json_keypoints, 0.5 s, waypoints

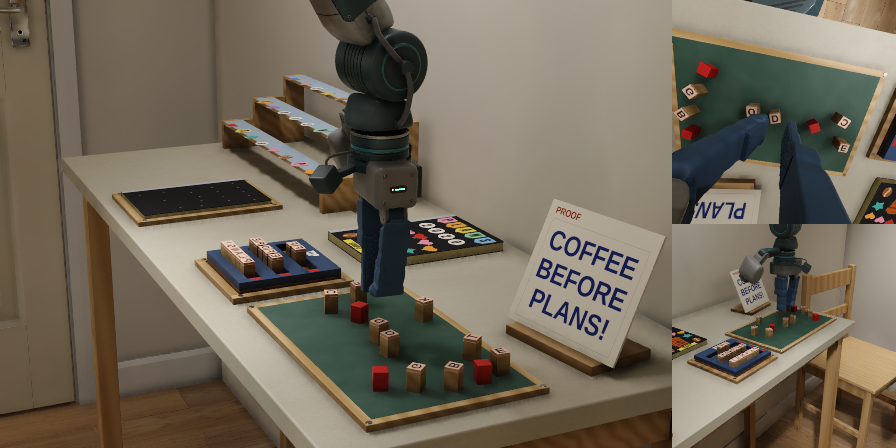R 609 -101 68, 0 1 -100, 44 90 1, 21. Camera -233 -922 502, 66 69 -30, 73 -69 0
{"arm": {"points": [608.1, -102.2, 187.5, 599.7, -119.5, 67.3, 617.5, -82.7, 67.7]}}

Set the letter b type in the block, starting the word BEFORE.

{"arm": {"points": [583.5, -222.8, 174.3, 565.9, -231.4, 54.1, 602.3, -212.8, 54.4]}}
